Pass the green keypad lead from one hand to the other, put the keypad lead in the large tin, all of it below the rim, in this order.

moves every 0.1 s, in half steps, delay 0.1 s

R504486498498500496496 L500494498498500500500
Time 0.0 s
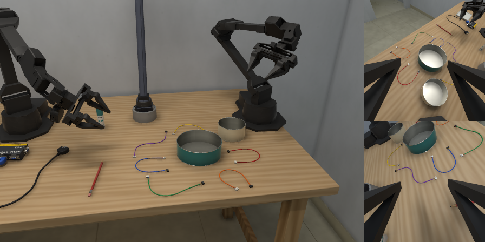C528 R440610457577562512489531406066 L559578476431549446435490575066

R513486487496502498500
R524486467494504501492
R544486443491506505500
R558486423489506507489
R570488410487508510500
R578490403485508512496
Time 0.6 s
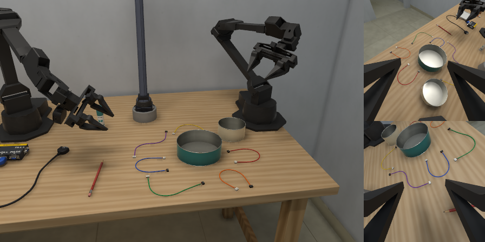C528 R444610451575565508485529405056 L559578476431549446435490575066

R583496398483508512500
R585500398481508512496
R585506396479508512500
R585512398481508512496
R584522402481508512500
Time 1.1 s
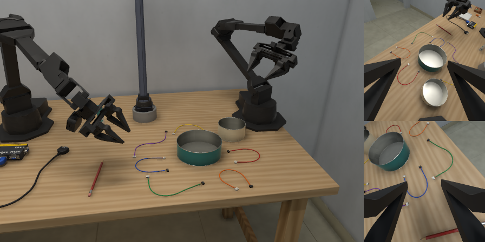C528 R459613431568573498476520405048 L559578476431549446435490575066

R580536409481508512496
R574544421481506512500
R565550436483506512497
R553546454485504510500
R541538469489504507500
